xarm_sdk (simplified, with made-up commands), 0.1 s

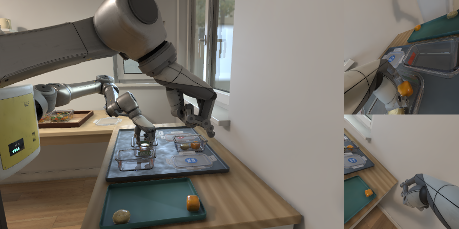R 644 -356 268, 0 0 -100, 95 30 0, 0, tips 27 85 103, 31 114 134, 5 43 70, -11 40 63. L 539 192 38, 0 0 -100, -84 55 0, 23, tips 14 -22 134, 16 -75 136, 7 -48 72, -11 -45 65. Base. Camera 578 -747 402, 9 97 -22, 100 -9 0
right.set_servo_cartesian([643.7, -356.2, 267.6, -179.9, -0.3, 107.3])
right.set_gripper_position(0)
right.move_thumb(27.1, 84.8, 102.5)
right.move_index(30.7, 114.1, 134.2)
right.move_middle(5.4, 43.5, 69.9)
right.move_ring(-10.6, 40.2, 63.4)
left.set_servo_cartesian([538.7, 192.1, 38.1, 179.8, -0.1, -123.1])
left.set_gripper_position(190)
left.move_thumb(13.9, -21.9, 133.9)
left.move_index(16.4, -74.7, 135.6)
left.move_middle(7.3, -47.8, 72.3)
left.move_ring(-10.8, -44.8, 64.7)
base.move(0.0, 0.0, 0.0)

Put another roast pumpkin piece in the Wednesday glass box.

right.set_servo_cartesian([643.9, -356.1, 267.5, -179.9, -0.2, 107.3])
right.move_thumb(27.2, 85.8, 101.7)
right.move_index(30.6, 118.8, 131.1)
right.move_middle(5.5, 43.2, 68.7)
right.move_ring(-10.4, 40.4, 63.8)
left.set_servo_cartesian([538.3, 192.4, 39.3, 179.8, -0.1, -123.1])
left.set_gripper_position(250)
left.move_thumb(12.9, -17.3, 133.9)
left.move_index(16.4, -81.7, 135.6)
left.move_middle(7.3, -46.8, 76.3)
left.move_ring(-10.8, -43.8, 67.7)
